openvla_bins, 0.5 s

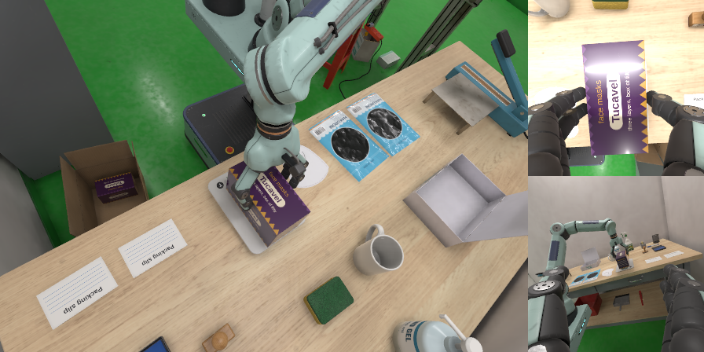R -419 -529 637, 67 73 -16, -74 67 -4, 152, tips 0 -92 177, 15 90 178, -15 90 178. L 11 29 624, -3 63 78, -80 46 -40, 95, tips 0 60 177, 15 -58 178, -15 -58 178. Camera 1576, 18 -46 -87

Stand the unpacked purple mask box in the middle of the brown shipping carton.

128 128 128 128 128 128 255 128 128 128 128 128 128 128 128 128 130 124 121 128 128 128 140 128 122 128 128 133 128 128 133 128
